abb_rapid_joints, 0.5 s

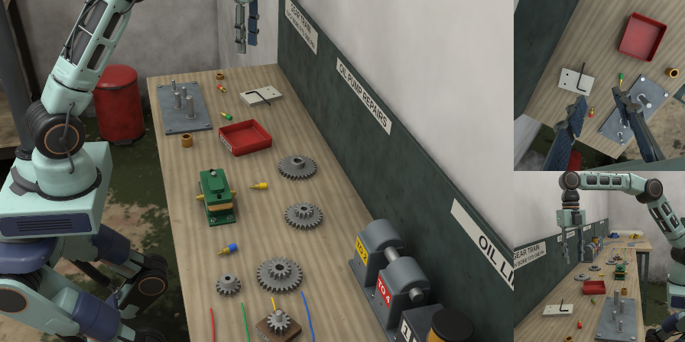R joints -27 31 18 62 -9 89 76, 472 342 213, -1 0 -100, -55 -83 1, 48. Torso joints 251. Base. Camera 387 -1051 814, 6 80 -60, 100 -8 0
MoveAbsJ [-27.4,31.0,17.7,61.7,-8.6,89.1,76.4], vmax, fine, tool0;
g_MoveTo 48.4;
Set_torso [251.5];
Set_base [0.0,0.0,0.0];

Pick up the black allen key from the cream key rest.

MoveAbsJ [-29.5,41.0,11.7,58.3,-7.3,81.4,96.1], vmax, fine, tool0;
g_MoveTo 30.2;
Set_base [-0.1,-0.2,0.0];
